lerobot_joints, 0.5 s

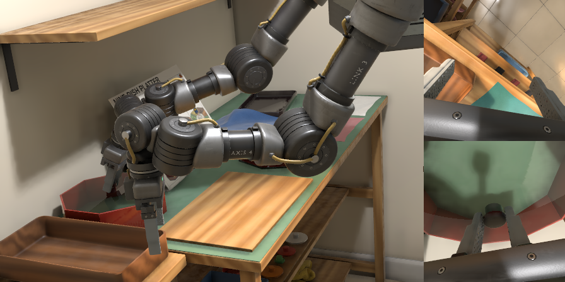R joints 37 5 -24 51 -5 -64 44, 697 -238 87, 40 -14 -91, 33 94 0, 31. L joints 25 -10 16 84 -44 -112 32, 546 218 156, 0 0 -100, 0 100 0, 110. Torso joints 940. Base. Camera 412 1339 695, 1 -95 -31, -99 2 -10
{"right_j1.pos": 36.8, "right_j2.pos": 5.3, "right_j3.pos": -23.9, "right_j4.pos": 50.8, "right_j5.pos": -5.1, "right_j6.pos": -63.8, "right_j7.pos": 44.3, "right_grip.pos": 28, "left_j1.pos": 25.5, "left_j2.pos": -9.7, "left_j3.pos": 15.7, "left_j4.pos": 83.6, "left_j5.pos": -44.1, "left_j6.pos": -112.3, "left_j7.pos": 31.5, "left_grip.pos": 100, "t1.pos": 940.4, "forward.pos": 0.0, "left.pos": 0.0, "turn_left.pos": 0.0}

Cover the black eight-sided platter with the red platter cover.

{"right_j1.pos": 35.4, "right_j2.pos": 5.8, "right_j3.pos": -23.0, "right_j4.pos": 57.0, "right_j5.pos": -5.7, "right_j6.pos": -68.5, "right_j7.pos": 44.4, "right_grip.pos": 0, "left_j1.pos": 25.4, "left_j2.pos": -9.8, "left_j3.pos": 15.7, "left_j4.pos": 83.7, "left_j5.pos": -44.1, "left_j6.pos": -112.3, "left_j7.pos": 31.5, "left_grip.pos": 100, "t1.pos": 940.6, "forward.pos": 0.0, "left.pos": 0.0, "turn_left.pos": 0.0}
